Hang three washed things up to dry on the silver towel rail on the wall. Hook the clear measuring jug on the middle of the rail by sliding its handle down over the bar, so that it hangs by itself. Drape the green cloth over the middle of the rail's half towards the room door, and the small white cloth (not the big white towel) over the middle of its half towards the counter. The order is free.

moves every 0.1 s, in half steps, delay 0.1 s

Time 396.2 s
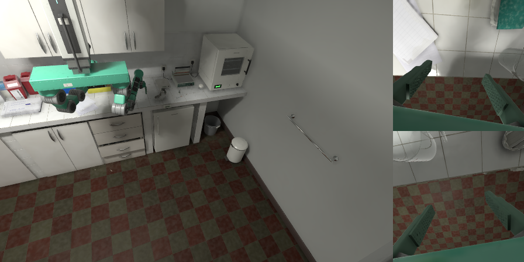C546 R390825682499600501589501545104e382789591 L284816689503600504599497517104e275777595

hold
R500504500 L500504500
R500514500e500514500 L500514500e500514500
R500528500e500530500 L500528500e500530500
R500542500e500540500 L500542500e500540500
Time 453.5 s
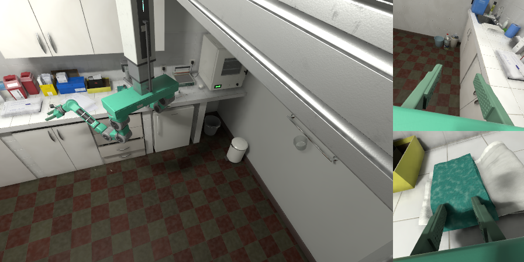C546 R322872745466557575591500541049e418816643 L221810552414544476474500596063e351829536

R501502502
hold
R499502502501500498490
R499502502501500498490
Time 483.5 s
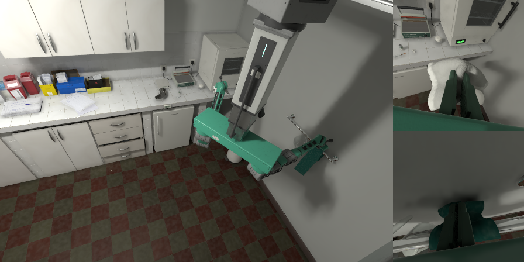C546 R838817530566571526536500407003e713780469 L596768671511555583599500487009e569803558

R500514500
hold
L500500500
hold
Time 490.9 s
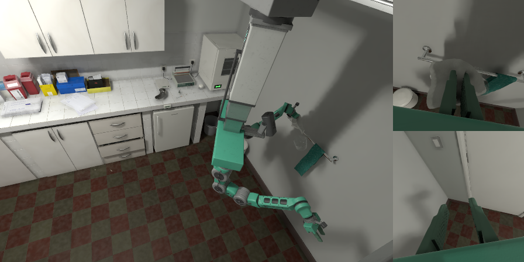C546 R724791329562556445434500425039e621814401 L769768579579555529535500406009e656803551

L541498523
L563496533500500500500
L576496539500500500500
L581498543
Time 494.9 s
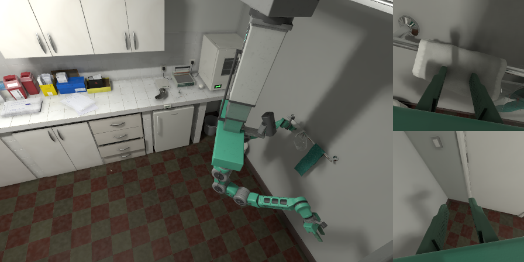C546 R724791329562556445434500425039e621814401 L791816592583547531536500407044e653821553

L457480483
L435472474499498504500
L423468473498498508500
L421464470498500508500
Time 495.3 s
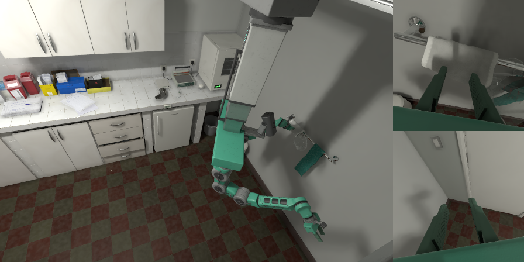C546 R724791329562556445434500425039e621814401 L781811588581549532536500407044e648824552

L425466471498500506500
L440474476498500506500
L457480483
L479490492
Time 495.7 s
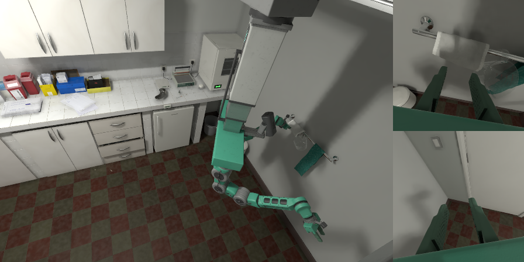C546 R724791329562556445434500425039e621814401 L767805583579552531536500407044e641826549

hold
hold
hold
hold
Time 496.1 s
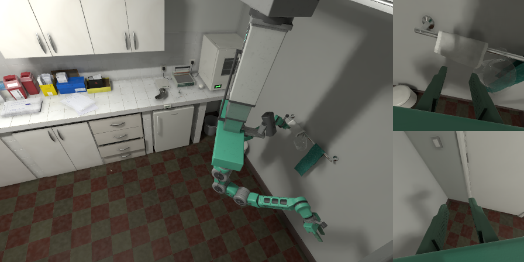C546 R724791329562556445434500425039e621814401 L765804582579553531536500407044e640827549

hold
hold
hold
hold
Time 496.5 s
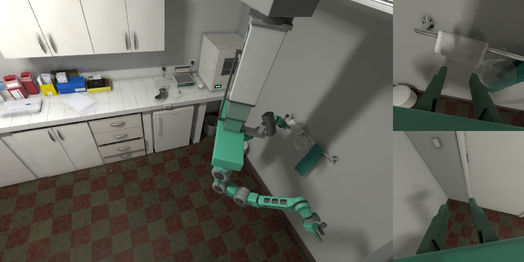C546 R724791329562556445434500425039e621814401 L765804582579553531536500407044e640827549

hold
hold
hold
hold
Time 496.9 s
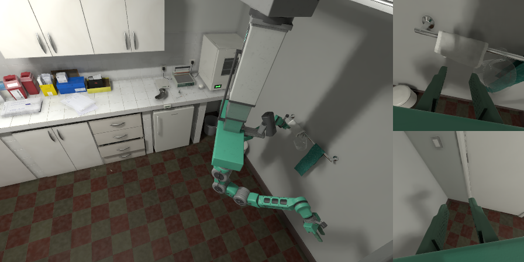C546 R724791329562556445434500425039e621814401 L765804582579553531536500407044e640827549

hold
hold
hold
hold
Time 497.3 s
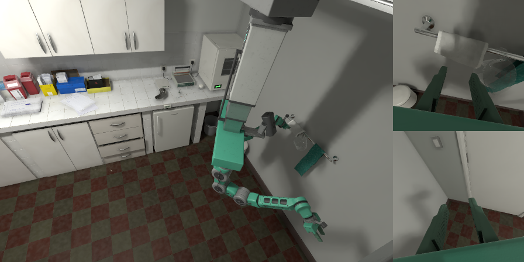C546 R724791329562556445434500425039e621814401 L765804582579553531536500407044e640827549

hold
hold
hold
hold
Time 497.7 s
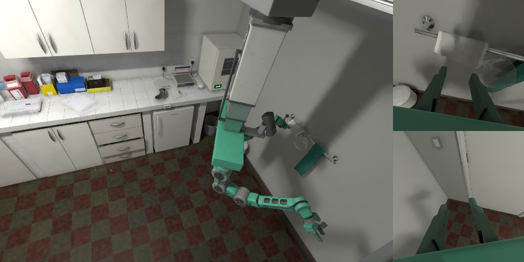C546 R724791329562556445434500425039e621814401 L765804582579553531536500407044e640827549

done
